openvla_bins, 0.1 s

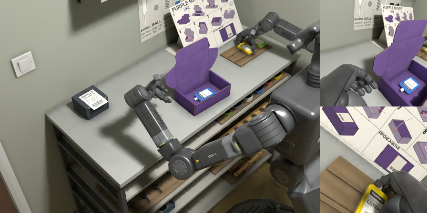R 445 -306 2133, 3 73 68, -67 -50 56, 94, tips 16 -5 125, 21 98 126, 4 110 124, -12 101 122, -28 101 104. L 27 -45 1714, 70 36 62, 30 65 -70, 45, tips 15 -17 124, 21 -77 125, 4 -77 125, -12 -78 122, -28 -79 109. Base. Camera 2177, -3 -73 -68

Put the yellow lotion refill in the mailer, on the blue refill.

128 128 128 128 128 128 210 128 128 128 128 128 128 128 128 128 128 128 128 128 128 128 128 128 128 128 128 128 119 128 128 128 128 128 128 128 128 128 128 128 128 128 128 128 128 128 128
